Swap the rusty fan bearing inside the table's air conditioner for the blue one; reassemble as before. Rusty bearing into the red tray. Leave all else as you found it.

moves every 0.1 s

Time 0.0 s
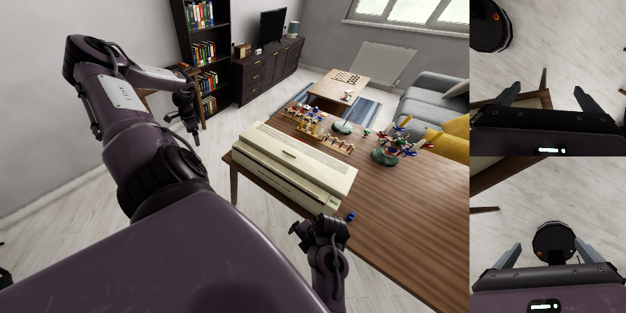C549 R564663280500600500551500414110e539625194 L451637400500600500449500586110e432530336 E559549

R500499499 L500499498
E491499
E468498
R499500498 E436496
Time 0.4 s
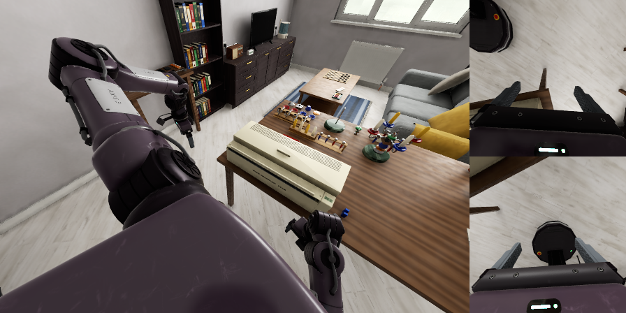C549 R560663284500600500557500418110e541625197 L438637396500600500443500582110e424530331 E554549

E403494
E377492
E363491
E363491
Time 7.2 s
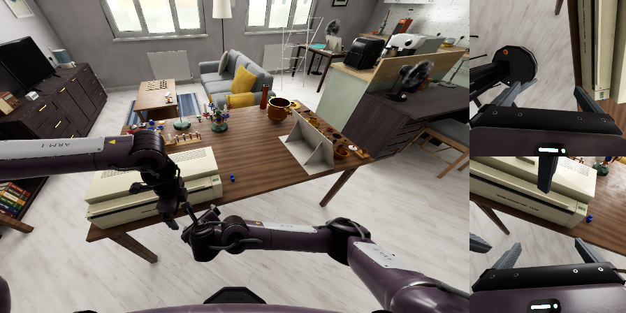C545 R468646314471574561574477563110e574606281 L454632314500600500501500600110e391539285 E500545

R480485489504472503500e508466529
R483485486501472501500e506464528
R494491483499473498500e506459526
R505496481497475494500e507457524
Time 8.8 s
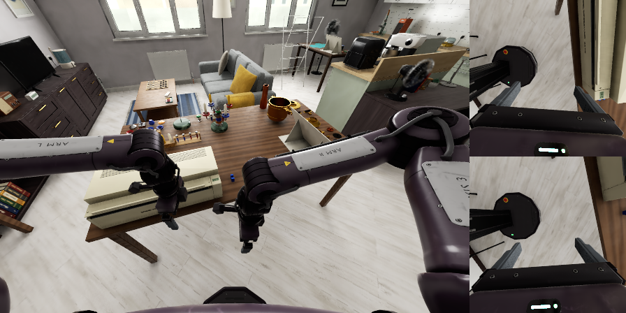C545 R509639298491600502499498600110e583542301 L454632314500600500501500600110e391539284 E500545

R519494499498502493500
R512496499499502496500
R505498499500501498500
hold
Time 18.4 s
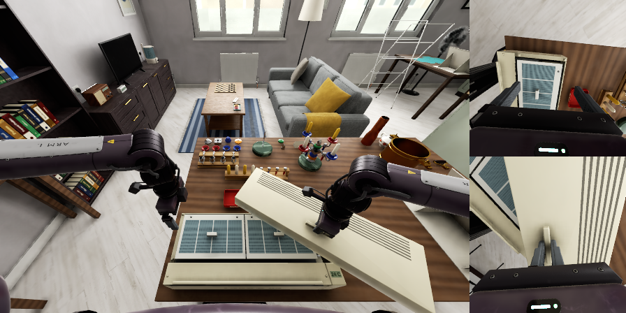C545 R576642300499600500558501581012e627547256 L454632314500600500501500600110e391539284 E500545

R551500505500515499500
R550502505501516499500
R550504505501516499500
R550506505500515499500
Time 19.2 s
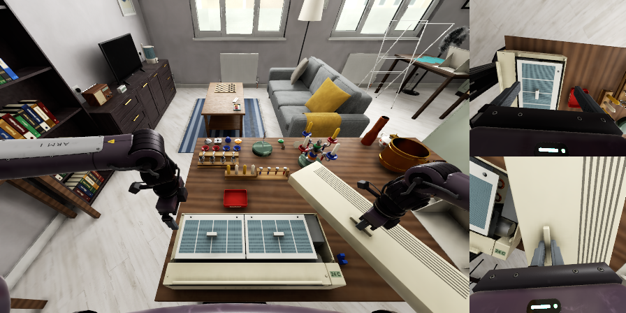C545 R621650305498600500589502546012e631554236 L454632314500600500501500600110e390539285 E500545

R548513505500515498500
R548514505500514498500
R548514505501514499500
R548513504501515499500
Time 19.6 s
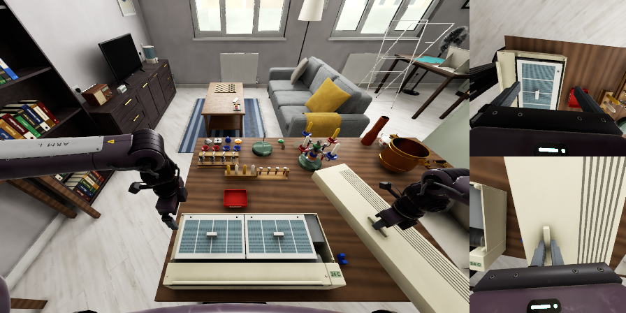C545 R643658307498600500597502525012e631554241 L453632314500600500501500600110e390539284 E500545

R548513504500515498500
R548513505500514498500
R545512505500513498500
R536509503500511498500
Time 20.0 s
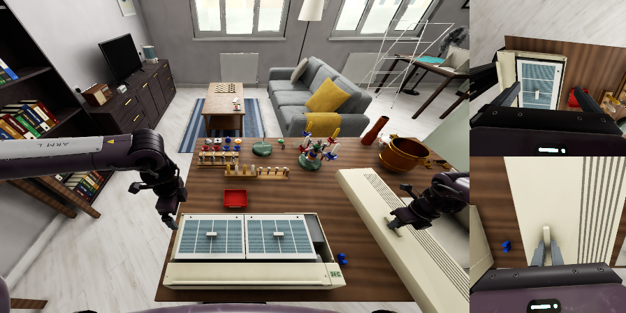C545 R663664309499600500600501503012e628556252 L453632314500600500501500600110e390539284 E500545

R526506502500508498500
R513501500
R503498498
R499497498500500499500
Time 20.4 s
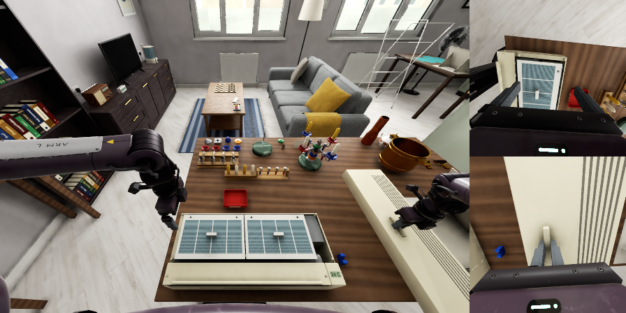C546 R668666309499600500600501499012e626559258 L453632314500600500501500600110e390539284 E500545

hold
hold
R499497499
hold
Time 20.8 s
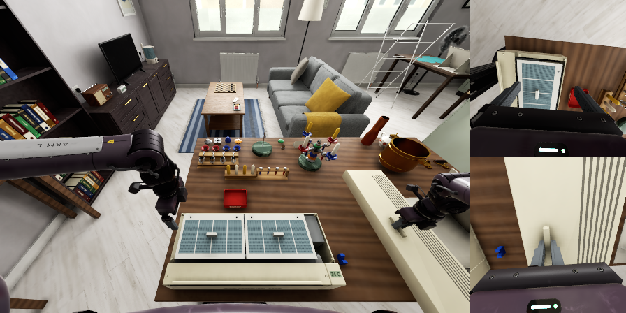C545 R668666309499600500600501498012e626559258 L453632314500600500501500600110e390539284 E500545

R498496498
R497496498
R498496499
hold
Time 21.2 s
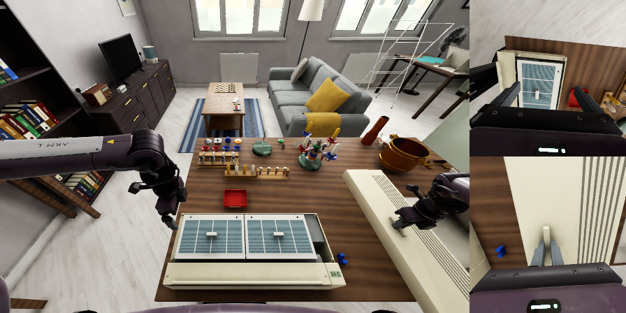C545 R668666309499600500600501498012e626558258 L453632314500600500501500600110e390539284 E500545

R499497499
hold
B501497500
B503488500
B505479500
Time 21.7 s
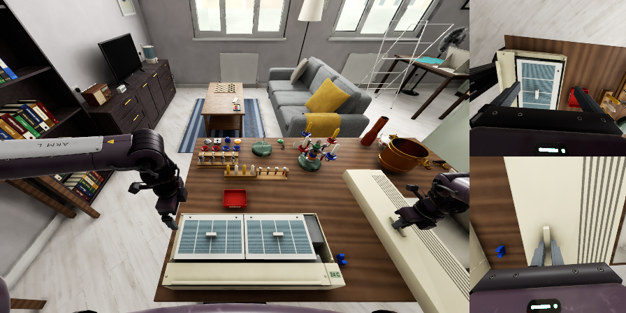C545 R669665309500600500600500498012e628558258 L454632314500600500501500600110e392539285 E500545

R502500499500500499500 B506476500
B505483500
hold
hold
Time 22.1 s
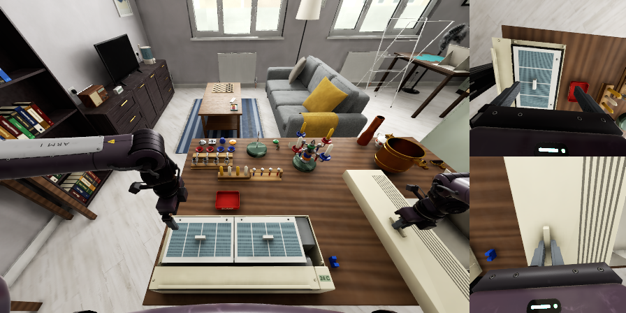C546 R666667308499600499600501498012e623558256 L452632314499600499502501600110e387539283 E500545

R491490498
hold
hold
hold
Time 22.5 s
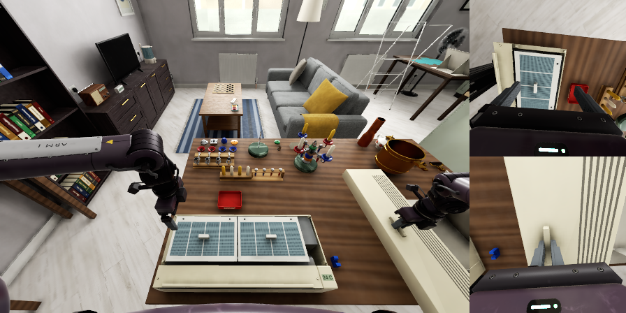C545 R669665309500600500600500498012e628558258 L454632314500600500501500600110e392539285 E500545

hold
hold
hold
hold
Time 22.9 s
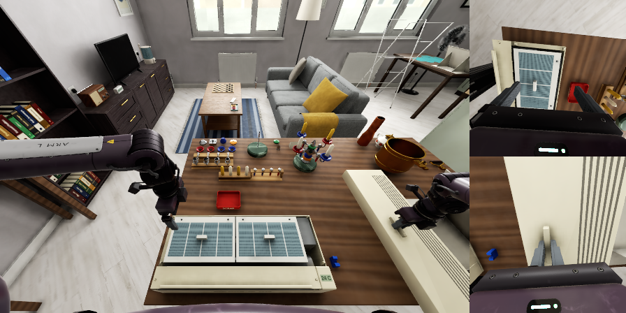C546 R668666309500600500600500498012e626558257 L453632314500600499501501600110e389539284 E500545

R497499498 L498502498
R499507499e498511505 L500508499e504509503
R500516499e498519505 L501517500e503517503
R500521499e498521505 L500523500e503521503
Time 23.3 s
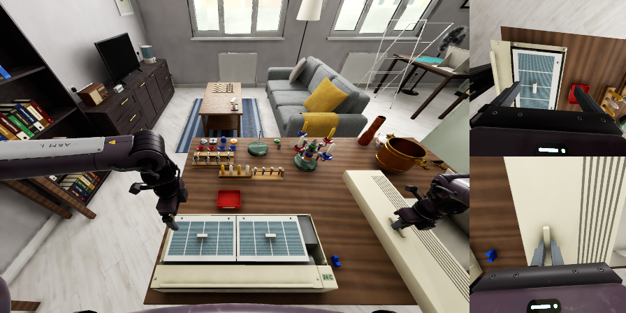C545 R668667309500600500600500498012e626559258 L454633314500600499501501600110e390539285 E500545

R499519500e498521505 L499522499e502520502
R499515499e498520504 L498519498e502519501
R499513498e499518503 L498516498e502517501
R499511498e500517502 L498514498e502517501
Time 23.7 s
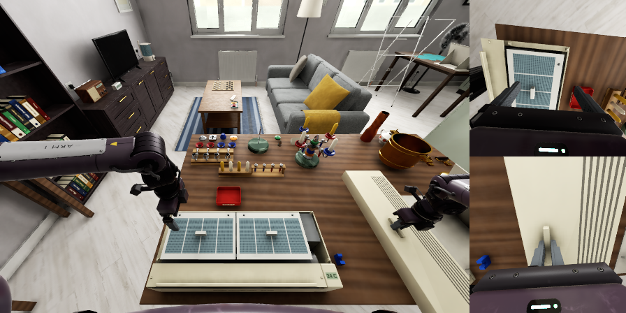C545 R668668309500600500600500498012e626559258 L454634314500600499501501600110e390540285 E500545

R499506499e500513501 L499508499e501512501
Le502505501
hold
hold
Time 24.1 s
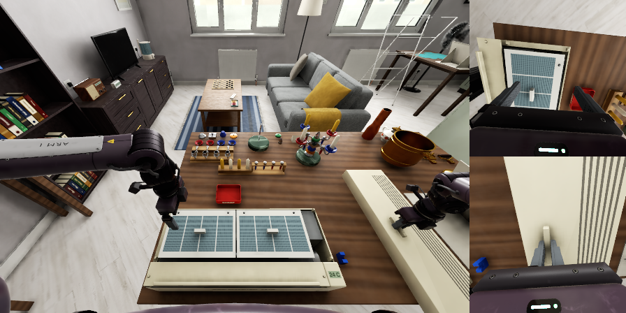C546 R668666309500600500600500498012e626559257 L454632314500600500501500600110e390539284 E500545

hold
R500501498
R502505498
hold
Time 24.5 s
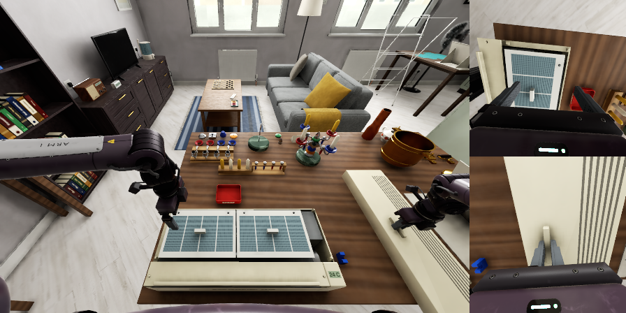C545 R669667309500600500600500498012e626560258 L454632314500600500501500600110e390539285 E500545

R500499498
hold
hold
R499497499
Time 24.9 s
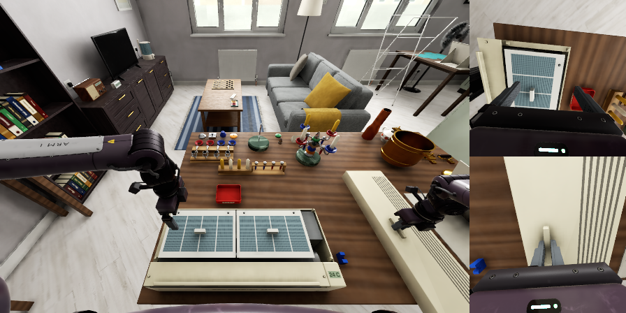C545 R669668309500600500600500498012e626560258 L454632314500600500501500600110e390539284 E500545

hold
hold
hold
R499503499
R499509498
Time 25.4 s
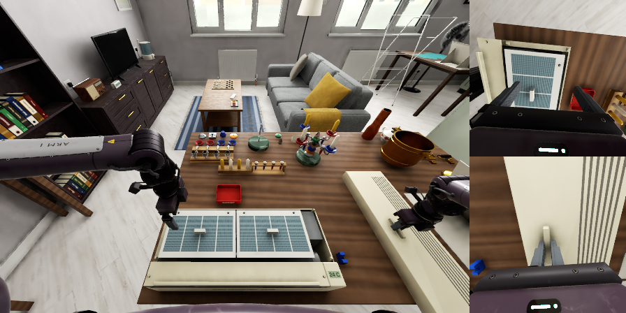C545 R669669309500600500600500498012e626560259 L454632314500600500501500600110e390539285 E500545

R499511498
R499510499500500499524
R499505499
R499500499
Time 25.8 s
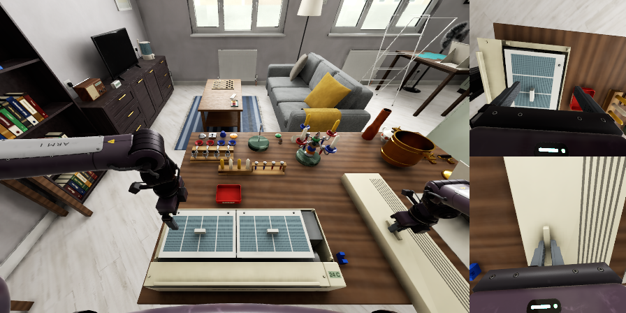C545 R669673308500600500600500498012e625563260 L454632314500600500501500600110e390539284 E500545

hold
hold
hold
L499499499
hold
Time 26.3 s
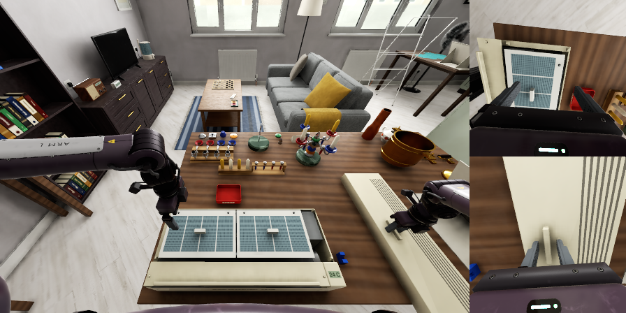C545 R669674309501600500600499498036e625563261 L454632314500600499501501600110e390539285 E500545

hold
hold
hold
R498487499500499500500 L507502494500500500460e506496506
R494476499500498500500 L517504487500500500460e514491512
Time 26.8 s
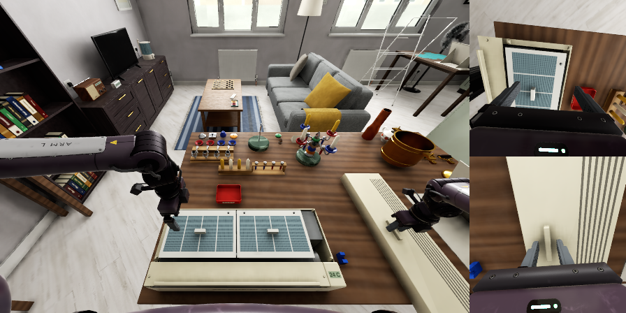C546 R669670309501600500600499499036e625562260 L456633312500600499501501600110e391538285 E500545

R479471497500494500500 L527506480501500500460e521494518
R463473495500489500500 L532507476e524500521
R453478495500485500500 L528506479500501500460e524503520
R447485495500483500500 L520505485500501499460e519504514
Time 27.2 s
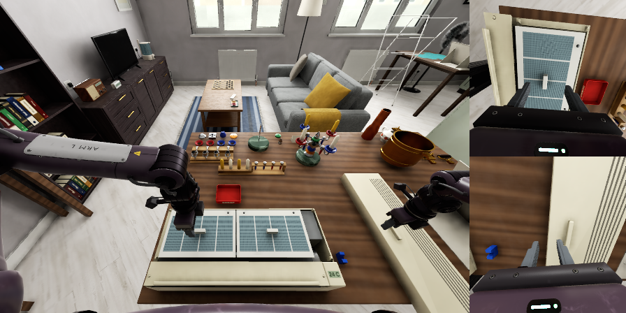C545 R652660308501600500599499517036e630555247 L468636304499600500502500600066e400537294 E500545

R445488496500482500500 L510503492500500499466
R445488496500482501500 L502501497
R445487495500482501500
R445488494499482500500
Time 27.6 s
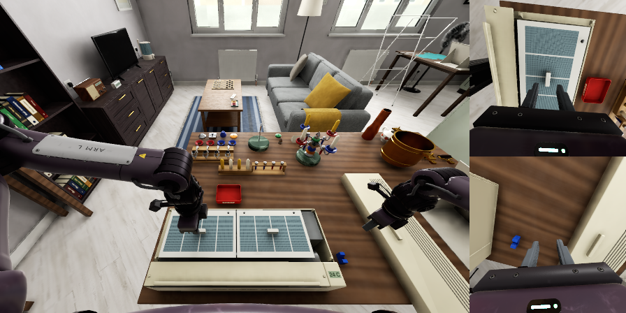C545 R629655307501600501590499543036e631554239 L470636303500600500502500600036e403537295 E500545

R446489495500482500500
R446489495500481501500
R446488495499481501500
R446488495499481500500e498496518
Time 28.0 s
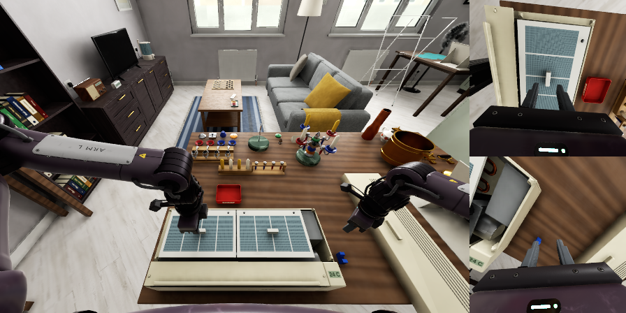C545 R605650305501600500574500567036e631554241 L470636303500600500502500600036e403537295 E500545

R446489495500481500500e496494522 Le502499501
R446489495500481501500e495495526
R447488495500481501500e491495529
R446488495500481500500
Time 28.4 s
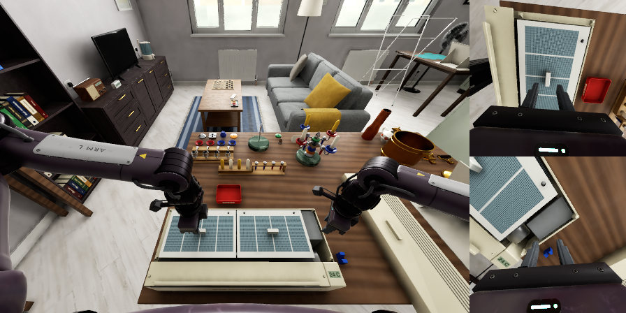C545 R582646304500600500552499586036e629552251 L470636303500600500502500600036e403537295 E500545

R446488495500482500500
R445488495500482500500
R446488495500482500500e476491545
R446489495499482501500e469485547
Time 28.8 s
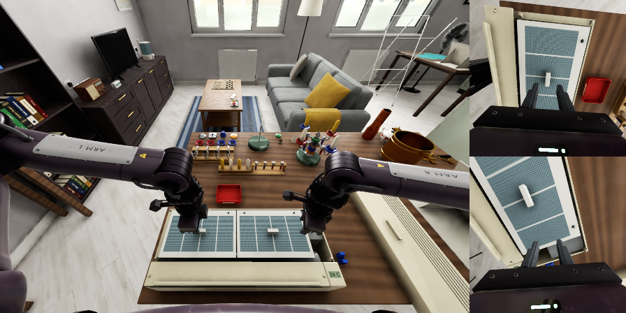C545 R559640302501600501526499597036e622548269 L470636303500600500502500600036e403537295 E500545

R446488496500483501500e465482545
R448489495500484500500e462484542
R458491495500487500500e466486532
R470493497500491501500e474485520
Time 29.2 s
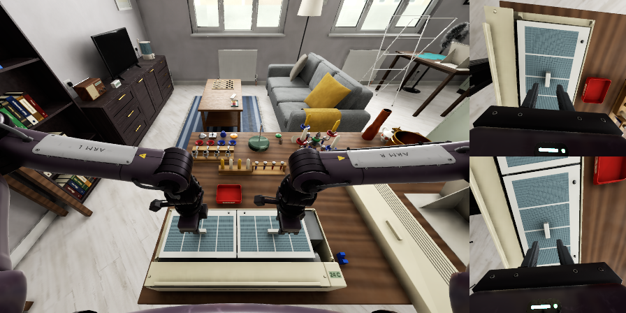C546 R541637301501600500506500600036e607541287 L471636302500600500502500600036e404537295 E500545

R485496498500495501500e484490510
hold
R501500499
hold
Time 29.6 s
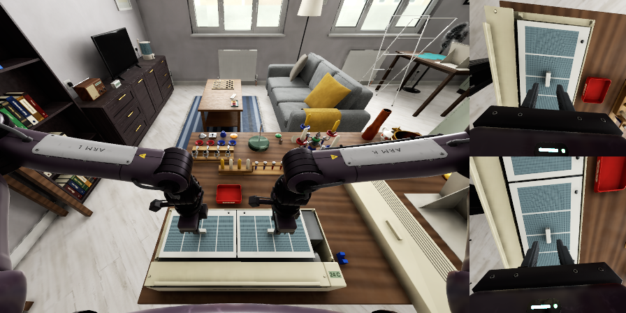C545 R536636301500600500501500600036e603538289 L470636303500600500502500600036e404537295 E500545

R500499499
hold
hold
hold
R501500499
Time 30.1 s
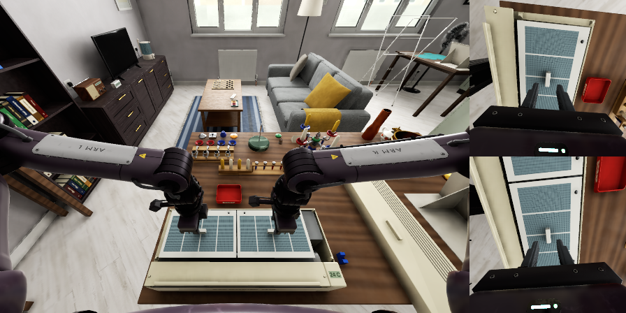C545 R536636301500600500502500600036e603538289 L470636303500600500502500600036e404537295 E500545

R502501500
hold
L499500500
hold
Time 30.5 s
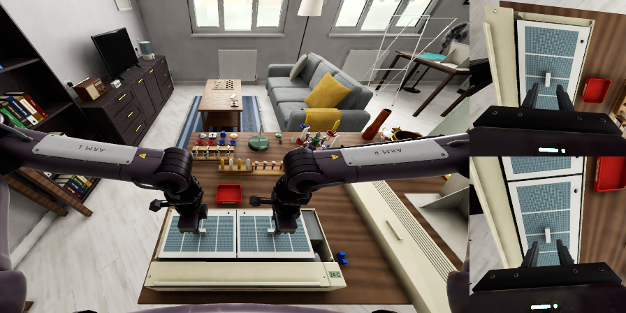C545 R537636301500600500502500600036e603539289 L470636303500600500502500600036e403537295 E500545

hold
R499508499 L500508498
R499518499 L501518498
R500524499 L501524499
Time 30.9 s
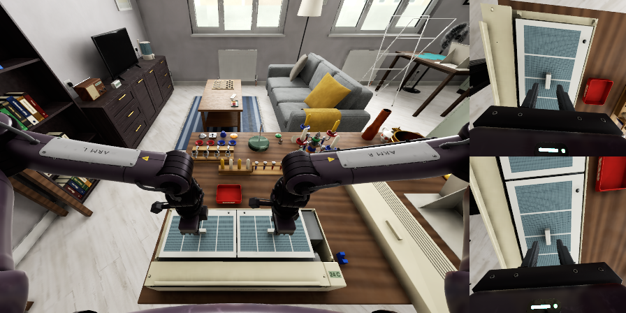C545 R537640301500600500502500600036e603541290 L470640303500600500502500600036e404540296 E500545

R500525500 L501525499
R500522499 L500522499
R500518498 L500518499
R500510498 L500510499
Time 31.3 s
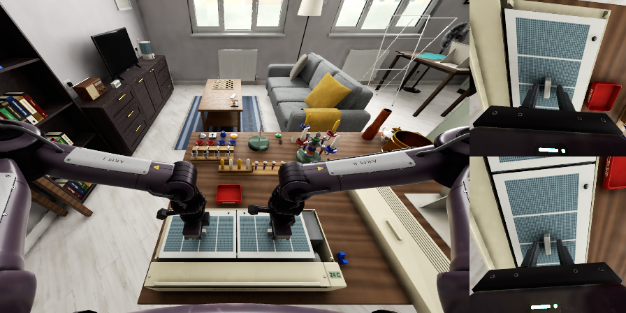C546 R537650301500600500502500600036e601547292 L471650303500600500502500600036e406545298 E500545

hold
hold
R500499499500500500464 L500499499500500500464
hold
hold
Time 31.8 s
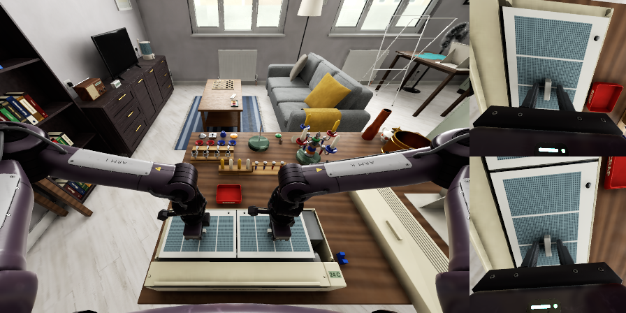C545 R537651301500600500502500600036e601547292 L471651303500600500502500600036e406546298 E500545

hold
hold
hold
hold
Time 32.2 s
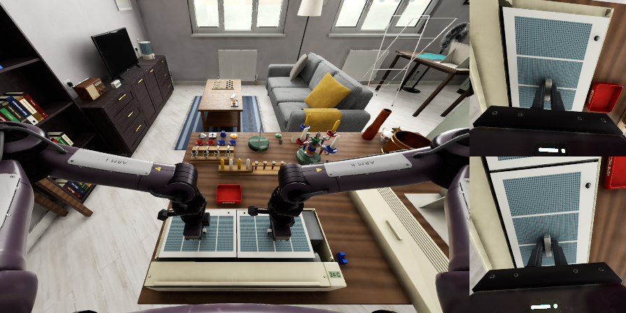C545 R537651301500600500502500600013e601547292 L471651303500600500502500600011e406546298 E500545

hold
hold
hold
hold
